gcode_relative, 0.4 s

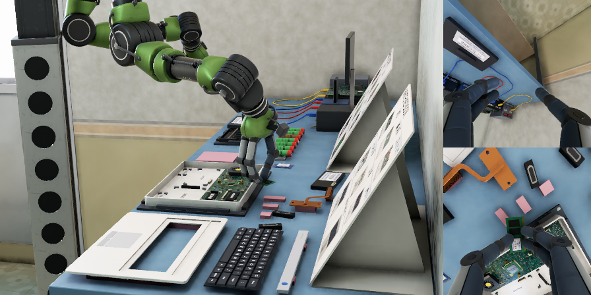R 374 -552 63, 0 0 -100, -82 -57 0, 12, tips 0 -14 145, 12 15 147, -12 15 147. L 420 329 137, 52 17 -84, -37 93 -4, 59, tips 0 39 146, 12 -37 147, -12 -37 147. Base. Camera 54 -1939 503, 16 95 -26, 98 -18 -3

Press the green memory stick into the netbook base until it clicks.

T1 G91 G1 X-32.3 Y4.0 Z-0.3 A0.1 B0.2 C-32.0 S0.0
T2 G91 G1 X0.0 Y0.0 Z0.0 A0.0 B0.0 C0.0 S59.5
